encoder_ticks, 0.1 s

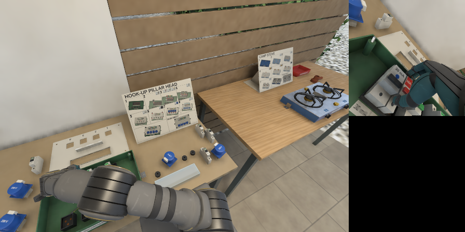R joints -65 49 -16 81 -33 35 82, 442 400 70, -1 -1 -100, 100 -1 -1, 39, tips 13 9 104, 18 61 105, 3 61 105. Torso joints 576. Base. Camera 12 124 732, 65 -30 -70, -43 -90 0
1303,2607,1866,2969,1673,2448,2979,39,13,9,104,18,61,105,3,61,105,576,0,0,2048

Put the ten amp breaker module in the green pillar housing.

1301,2624,1864,2966,1672,2441,2987,24,14,33,100,17,46,101,3,53,103,576,0,0,2048
